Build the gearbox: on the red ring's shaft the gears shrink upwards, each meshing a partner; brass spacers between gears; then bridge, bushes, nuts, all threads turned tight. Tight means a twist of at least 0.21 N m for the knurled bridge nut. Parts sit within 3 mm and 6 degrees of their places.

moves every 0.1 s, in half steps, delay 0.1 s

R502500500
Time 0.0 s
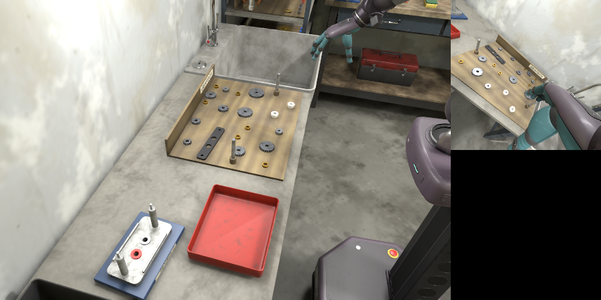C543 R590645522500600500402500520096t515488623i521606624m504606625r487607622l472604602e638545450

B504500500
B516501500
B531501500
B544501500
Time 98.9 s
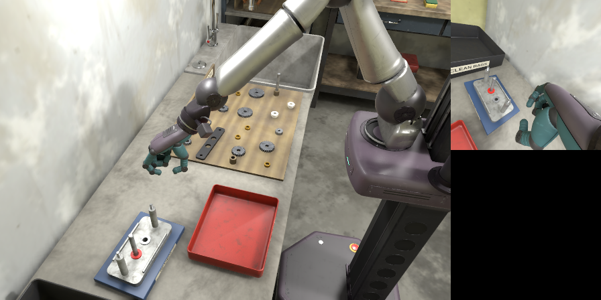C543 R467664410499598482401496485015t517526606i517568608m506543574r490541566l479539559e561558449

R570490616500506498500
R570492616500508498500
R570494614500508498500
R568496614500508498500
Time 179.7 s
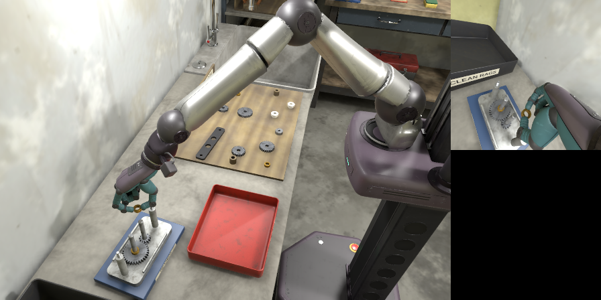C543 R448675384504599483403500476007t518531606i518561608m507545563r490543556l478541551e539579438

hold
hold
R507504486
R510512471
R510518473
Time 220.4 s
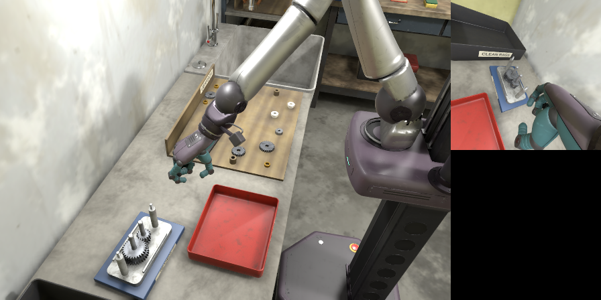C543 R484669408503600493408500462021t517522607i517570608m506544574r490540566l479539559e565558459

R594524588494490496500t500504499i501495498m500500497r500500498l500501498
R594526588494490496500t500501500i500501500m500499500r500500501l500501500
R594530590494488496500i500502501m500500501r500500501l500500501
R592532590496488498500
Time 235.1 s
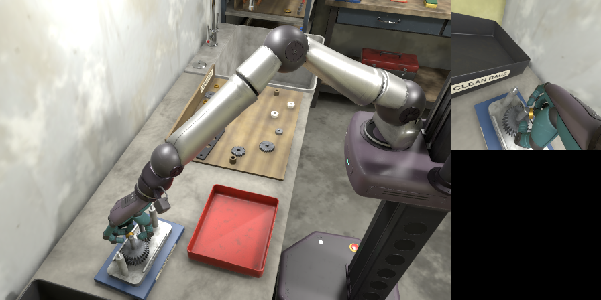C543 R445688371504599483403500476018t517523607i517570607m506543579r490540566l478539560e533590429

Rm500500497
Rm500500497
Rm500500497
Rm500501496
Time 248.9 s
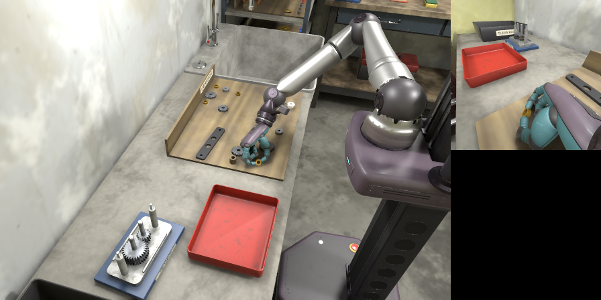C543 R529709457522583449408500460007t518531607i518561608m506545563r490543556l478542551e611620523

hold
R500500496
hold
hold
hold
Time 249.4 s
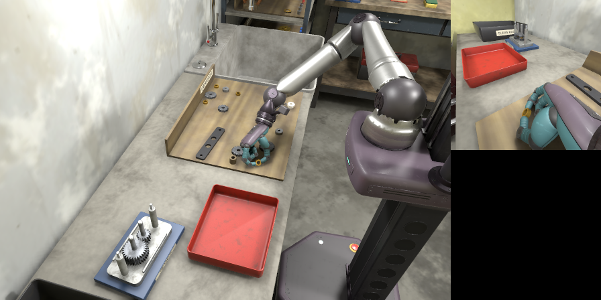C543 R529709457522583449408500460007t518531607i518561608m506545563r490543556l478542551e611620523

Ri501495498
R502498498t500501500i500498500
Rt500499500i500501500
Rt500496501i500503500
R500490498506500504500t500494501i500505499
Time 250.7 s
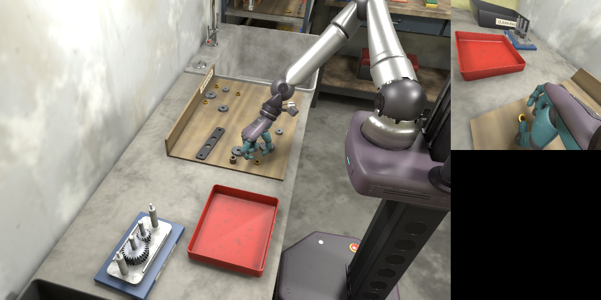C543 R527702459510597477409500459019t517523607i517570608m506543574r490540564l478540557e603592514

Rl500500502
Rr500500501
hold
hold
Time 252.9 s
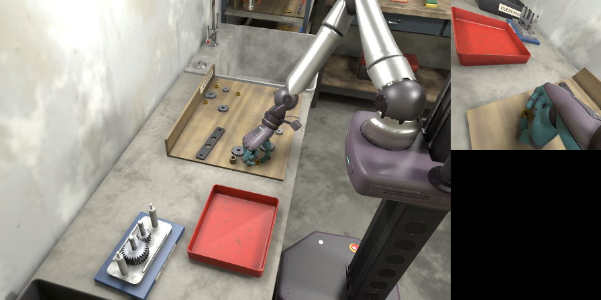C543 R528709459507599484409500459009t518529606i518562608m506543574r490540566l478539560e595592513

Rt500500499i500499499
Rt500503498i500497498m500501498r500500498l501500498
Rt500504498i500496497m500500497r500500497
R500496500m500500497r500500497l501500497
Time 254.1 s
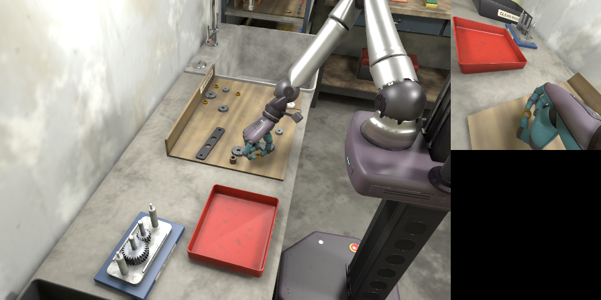C543 R528701459507599484409500459007t518531607i518561608m506543566r490540558l478541553e601586511

hold
Rm500501499r499501499l500501499
hold
R498490494
R489470487m500501499r500502499
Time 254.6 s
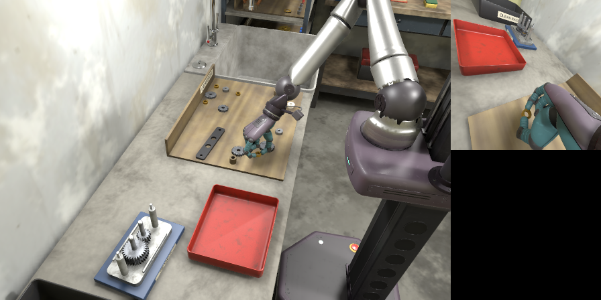C543 R528700459507599484409500459007t518531607i518561608m506544563r490542556l478542551e601586511

R476454473
R461444456500502500500
R444442440500504500500
R431440426500506500500
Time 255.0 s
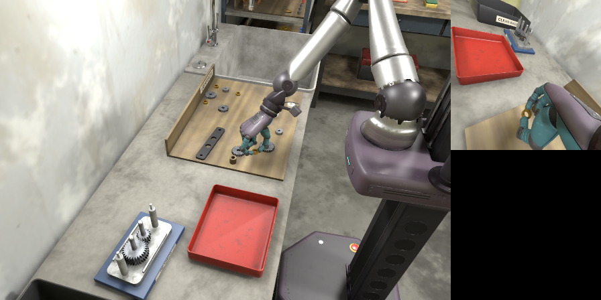C543 R523692454507598484409500459008t518531607i518561608m506545563r490543556l478542551e595577505

R422442417500506500500
R418446413500506500500
R416450409
R416454409500506500500
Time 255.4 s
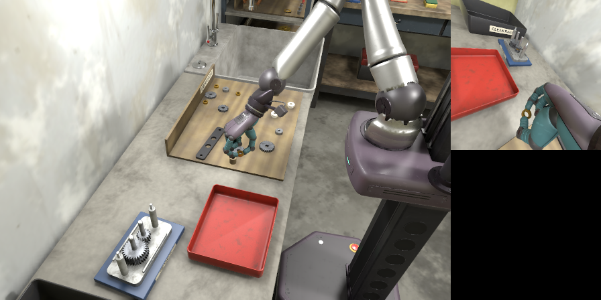C543 R508682439507598484407501463008t518531607i518561608m506545563r490543556l478542551e580567489

R416456409500506502500
R416460409500506502500
R414462409498506502500
R414464409500506500500
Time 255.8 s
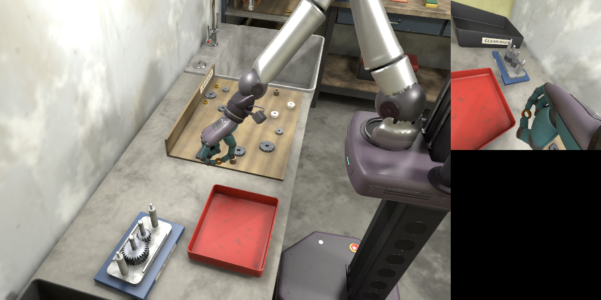C543 R492675422506599484406500466008t518531607i518561608m506545563r490543556l478542551e568562472

R414468409500506500500
R414470407500506502500e444506413
R414474407500506502500e445516417
R412476408500506502500
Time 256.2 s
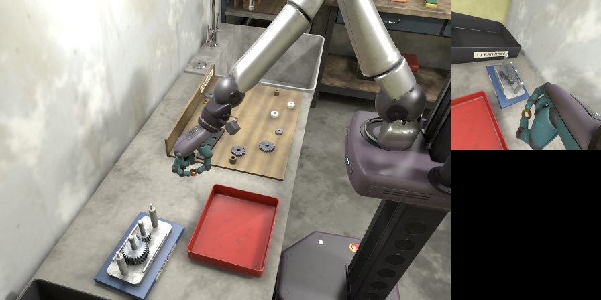C543 R476669405506598483405500469008t518531607i518561608m506545563r490543556l478542551e557563456

R412482408500506500500
R412488406500506502500
R414496409500506502500
R420504415500506502500
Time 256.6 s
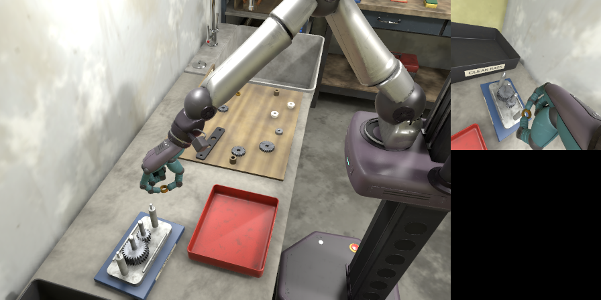C543 R459666388505598483404501473008t518531607i518561608m506545563r490543556l478542551e547570441

R431516428500506502500
R444528442
R461536458
R476538475
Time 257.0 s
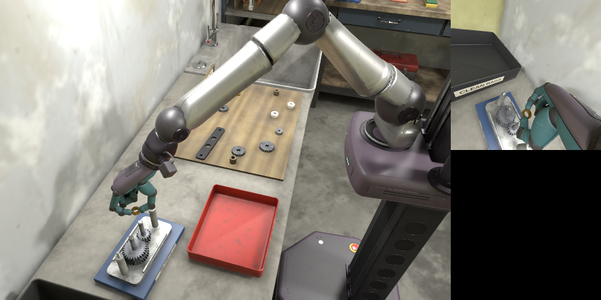C543 R447670375505598483403501476008t518531607i518561608m506545563r490543556l478542551e539580430

R491530491
hold
hold
R502498502
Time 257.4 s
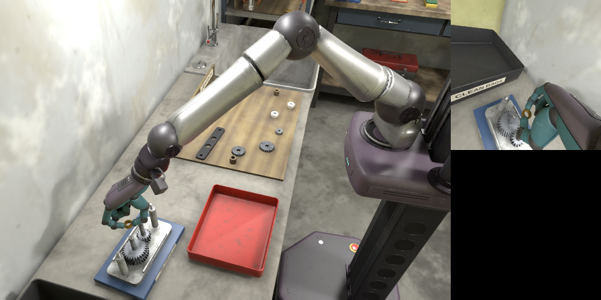C543 R444675373504598483403500476008t518531607i518561608m506545563r490543556l478542551e537583429

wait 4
R504496506
hold
hold
R502498502
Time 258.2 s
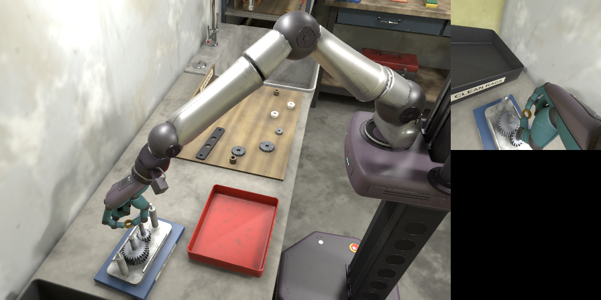C543 R445675373504598483403500476008t518531607i518561608m506545563r490543556l478542551e537582429

hold
hold
R507504486504500502500
R510508473508500503500
R510516473
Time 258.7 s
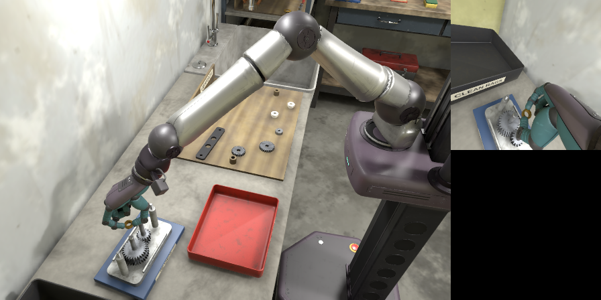C543 R445676371503599485403500476008t518531607i518561608m506545563r490543556l478542551e538582426

R505518486
R502520500
R502518502
R502516502
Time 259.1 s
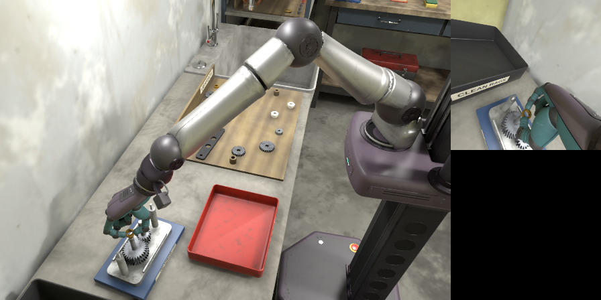C543 R445680369503599487403499476008t518531607i518561608m506545563r490543556l478542551e537584423

R504514500
R502512502
R502512504
R500514506498500500500
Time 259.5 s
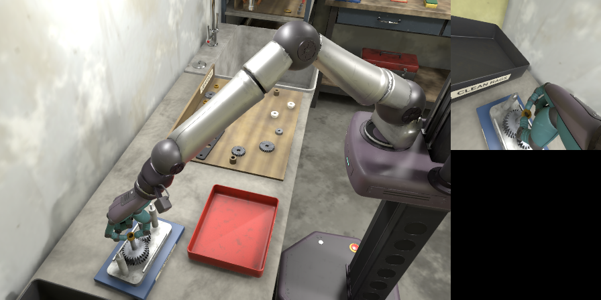C543 R445683369503599487403499476008t518531607i518561608m506545563r490543556l478542551e537585422

R500520506496500498500
R501532508494500498500
R501542508494500498500
R501542508
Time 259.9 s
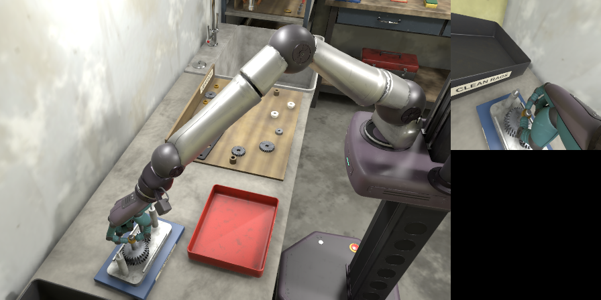C543 R445688370504599484403500476008t518531607i518561608m506545563r490543556l478542551e534589424

R502534504
R502524502
R504518500
R502510502
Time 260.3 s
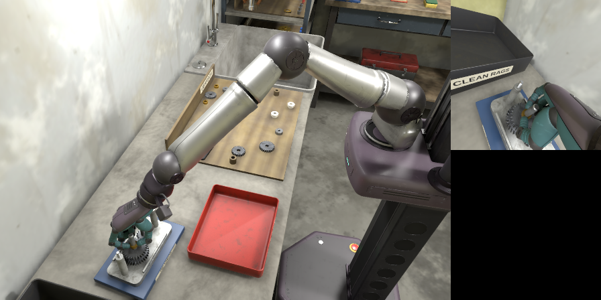C543 R445694370504599483403500476008t518531607i518561608m506545563r490543556l478542551e533592424

R502506502
R502502502
hold
hold
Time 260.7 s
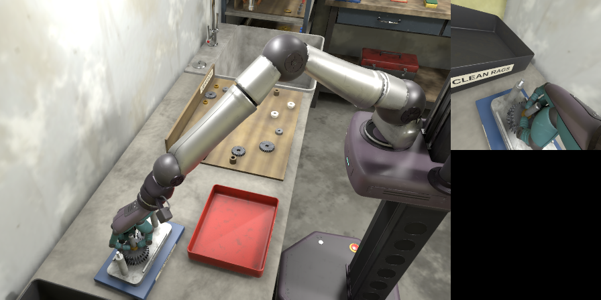C543 R445695370504599483403500476008t518531607i518561608m506545563r490543556l478542551e532593424

hold
Rt499501499i500497498
R502496502t501500500i500499500
Rt500498500i500502500
R502494502t500495501i500504500
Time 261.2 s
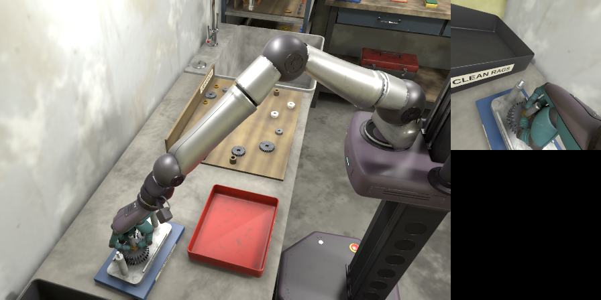C543 R445695370504599483403500476009t519530607i518562609m506545563r490543556l478542551e532593424

R502482502t499492500i499509499m500499503r500499502l500499501
R504466502t499495499m500499506r500496504l501498505
R504442502t499498499i499504499m500500506r500499505l500499503
R504424504m500500506r500499503l501498503
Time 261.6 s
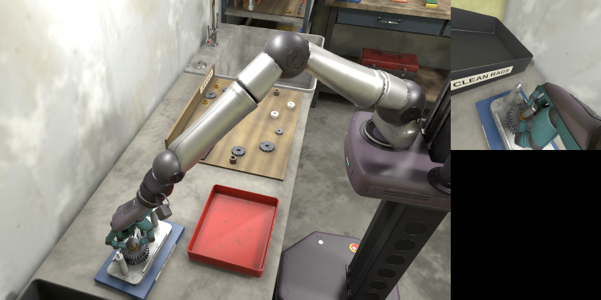C543 R445690370504599483403500476019t517523606i517571608m506544568r490541560l478540555e534590425

R505406512m500499505r500501504l501498503e522454527
R512398527m500499504
R522410559500502498500r500501503
R534430588r500500502l500500501
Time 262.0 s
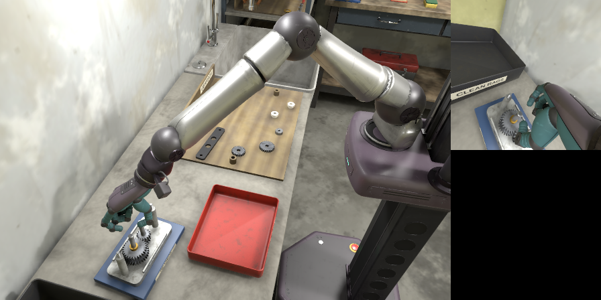C543 R447673375504599483403500476019t517524606i517570607m506543573r490541564l479538558e539580431

R543454609m500500501
R546468617500502500500r500499501l500501501
R548480619r500499501
R548486621500502500500l500501501
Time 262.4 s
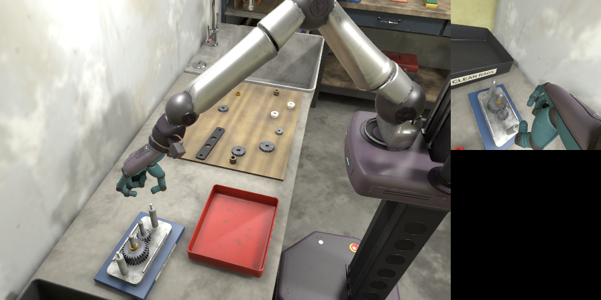C543 R454666395504599483403500478019t517524606i517570607m506543574r490541565l478539559e547570445

R546492621
R546496623500502500500
R546500621
R548502621500502498500
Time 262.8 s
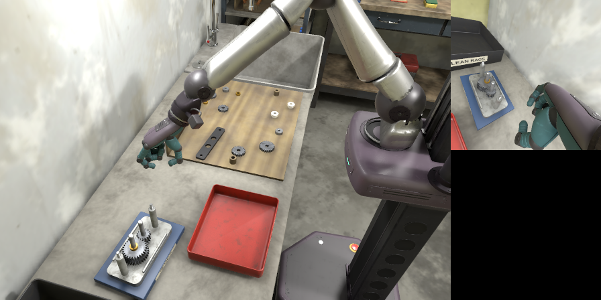C543 R462666417503599483402499479019t517524606i517570607m506543574r490540566l478539559e556566461

R548504621500502498500
R548506621
R548508621500502500500e556516593
R548510621e558522592
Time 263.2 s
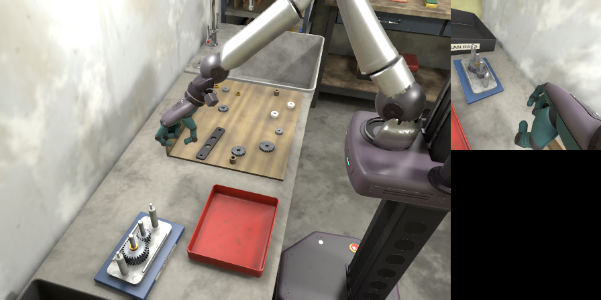C543 R470667439504599483402500480019t517524606i517570607m506543574r490540566l478539559e565567477

R546512621498502500500
R546512621498502500500
R546514621500504500500
R546516619
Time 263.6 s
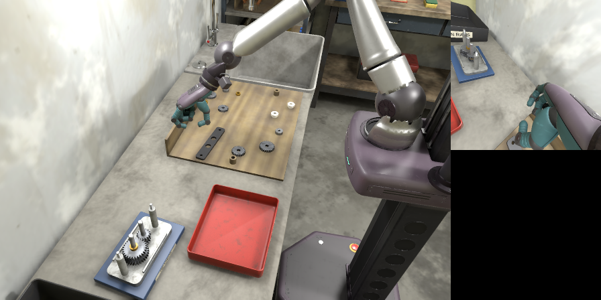C543 R478669461503598483402500481019t517524606i517570607m506543574r490540566l478539559e577571492

R548518619
R546520619500502500500
R546520619
R546520617500502500500
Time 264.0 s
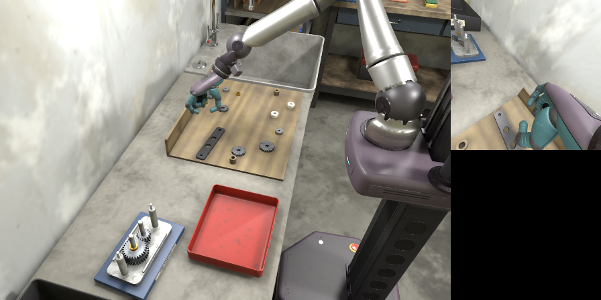C543 R486673483503598483402500483019t517524606i517570607m506543574r490540566l478539559e588578503

R546522617
R546522617500502500500
R546526617
R546526617500504500500
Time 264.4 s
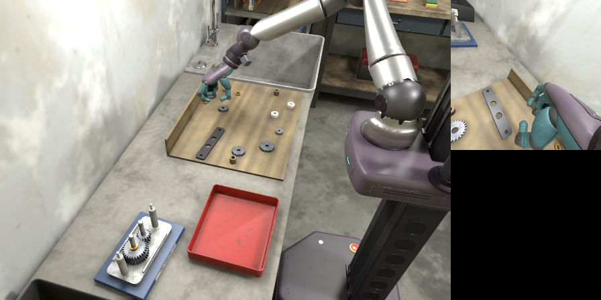C543 R495677505502598483401500484019t517524606i517570607m506543574r490540566l478539559e598587512

R546528615
R546530615e534558530
R546532615e530562528
R545534613502502498500e522562525
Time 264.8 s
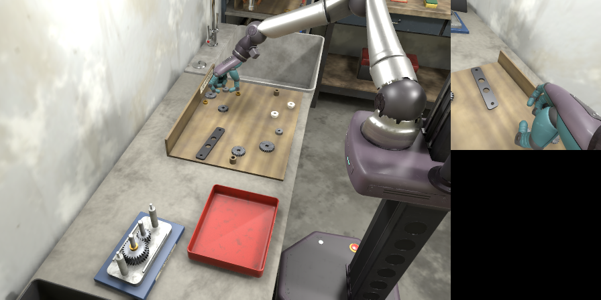C543 R502683527502598482401499485019t517524606i517570607m506543574r490540566l478539559e605597517

R545538611
R543540609500504500500
R541542602
R536544592
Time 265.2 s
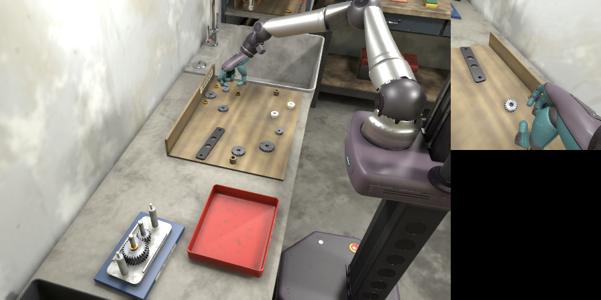C543 R510690547502598482401500487019t517524606i517570607m506543574r490540566l478539559e607609521

R529544574
R524544557
R516540537
R511534521
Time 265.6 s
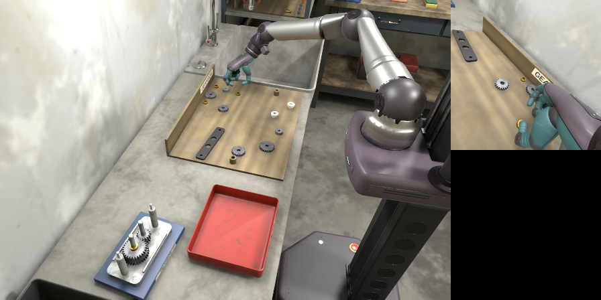C543 R515699559502598482401500487019t517524606i517570607m506543574r490540566l478539559e605619522

R505520510
hold
R502500498
R502498498
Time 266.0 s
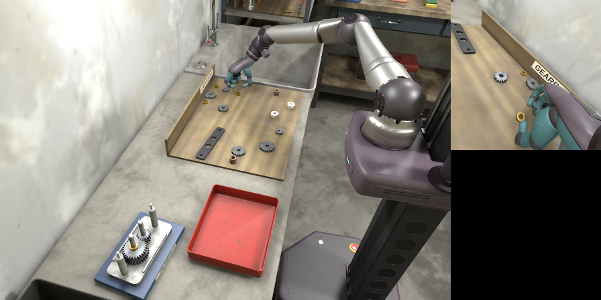C543 R515702560502598482401500487019t517524606i517570607m506543574r490540566l478539559e604621523

hold
R500500498
R500518498
R502536498
R502538498
